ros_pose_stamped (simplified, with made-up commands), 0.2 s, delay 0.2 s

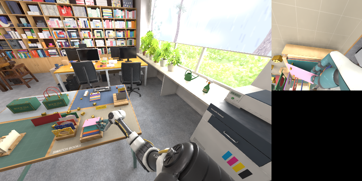R 612 -196 84, 81 58 -4, -21 23 -95, 0, tips 16 37 126, 24 51 126, 6 53 126, -10 41 61, -22 40 55. Base. Head -46 32. Camera 57 -68 712, 59 -60 -54, -72 -70 0
pose: {position: {x: 0.6121, y: -0.1958, z: 0.0845}, orientation: {x: -0.582, y: 0.426, z: -0.217, w: 0.658}}
gripper: {position: 0.0001}
thumb: {thumb_x: 0.0156, thumb_y: 0.0371, thumb_z: 0.1255}
index: {index_x: 0.0243, index_y: 0.0515, index_z: 0.1261}
middle: {middle_x: 0.0065, middle_y: 0.0529, middle_z: 0.1260}
ring: {ring_x: -0.0103, ring_y: 0.0408, ring_z: 0.0611}
little: {little_x: -0.0217, little_y: 0.0401, little_z: 0.0554}
base: {forward: 0.0000, left: 0.0000, turn_left: 0.000}
head: {pan: -0.799, tilt: 0.564}

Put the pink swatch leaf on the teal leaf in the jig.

pose: {position: {x: 0.5747, y: -0.2022, z: 0.1063}, orientation: {x: -0.581, y: 0.425, z: -0.217, w: 0.659}}
gripper: {position: 0.0177}
thumb: {thumb_x: 0.0150, thumb_y: 0.0301, thumb_z: 0.1246}
index: {index_x: 0.0240, index_y: 0.0633, index_z: 0.1263}
middle: {middle_x: 0.0064, middle_y: 0.0618, middle_z: 0.1255}
ring: {ring_x: -0.0103, ring_y: 0.0408, ring_z: 0.0631}
little: {little_x: -0.0212, little_y: 0.0396, little_z: 0.0579}
head: {pan: -0.796, tilt: 0.564}
